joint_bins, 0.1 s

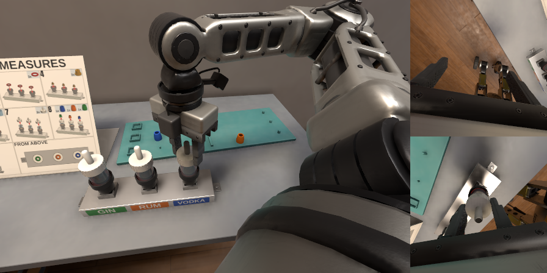R joints 117 66 -102 136 106 -91 150, 299 -227 1017, 0 0 -100, -99 -14 0, 43. L joints 140 40 -122 83 -54 98 -145, 452 251 1179, 0 0 -100, 0 -100 0, 110. Torso joints 402. Base. Head -47 41. Camera 97 -62 1284, 51 -56 -65, -74 -68 0

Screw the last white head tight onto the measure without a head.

125 128 132 128 127 127 84 140 128 128 128 128 128 128 128 255 128 128 128 128 128 128
